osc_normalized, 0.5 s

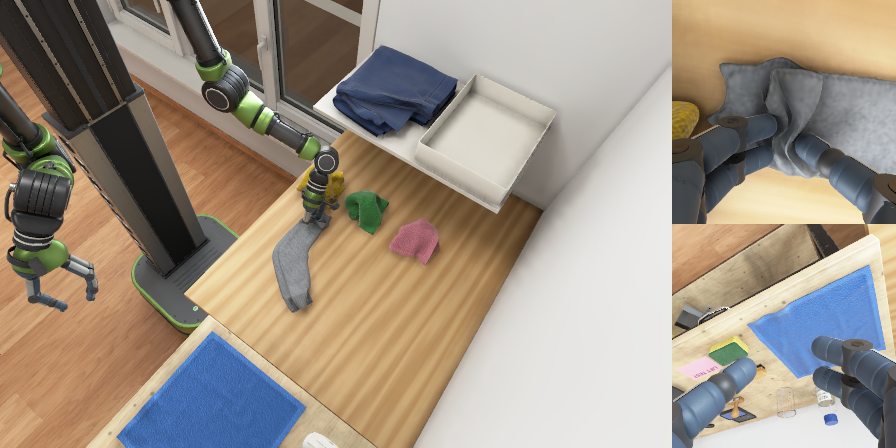R 376 -362 401, 40 -11 -91, 33 94 4, 37, tips 0 -27 146, 12 27 146, -12 27 146. L 459 279 30, 0 0 -100, 16 -99 0, 13, tips 0 16 144, 12 -13 146, -12 -14 146. Base. Camera 953 -297 1241, -30 43 -85, 77 64 5

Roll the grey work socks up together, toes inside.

[0.000, 0.000, 0.000, 0.000, 0.000, 0.000, 0.41, 0.000, 0.000, 0.000, 0.000, 0.000, 0.000, 0.000, 0.000, 0.000, 0.001, -0.001, 0.003, 0.000, 0.000, 0.000, 0.25, 0.000, 0.013, -0.002, 0.000, -0.032, 0.001, 0.000, -0.018, 0.000, 0.000, 0.000, 0.000]
